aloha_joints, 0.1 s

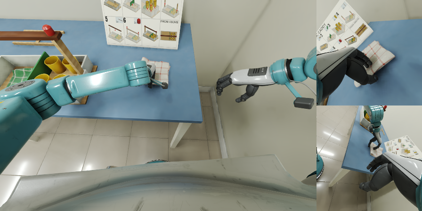R joints 57 91 -59 134 93 -46 -16, 368 -279 112, 0 0 -100, 57 82 0, 51, tips 15 14 125, 21 79 126, 4 79 125. L joints 70 18 -84 99 22 -76 73, 532 -3 18, 10 -2 -99, -98 19 -10, 37, tips 15 -21 124, 21 -73 125, 4 -73 125. Torso joints 272. Base. Camera 146 -5 488, 47 -4 -88, -8 -100 0
[1.220, 0.308, -1.464, 1.721, 0.379, -1.327, 1.275, 0.39, 0.015, -0.021, 0.124, 0.021, -0.073, 0.125, 0.004, -0.073, 0.125, 0.998, 1.586, -1.022, 2.334, 1.621, -0.803, -0.277, 0.53, 0.015, 0.014, 0.125, 0.021, 0.079, 0.126, 0.004, 0.079, 0.125, 0.272, 0.000, 0.000, 0.000]

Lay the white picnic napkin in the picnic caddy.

[1.207, 0.304, -1.470, 1.702, 0.365, -1.309, 1.277, 0.39, 0.016, -0.021, 0.124, 0.021, -0.073, 0.125, 0.004, -0.073, 0.125, 0.998, 1.582, -1.022, 2.329, 1.622, -0.806, -0.279, 0.52, 0.015, 0.014, 0.125, 0.021, 0.079, 0.125, 0.004, 0.079, 0.125, 0.272, 0.000, 0.000, 0.000]
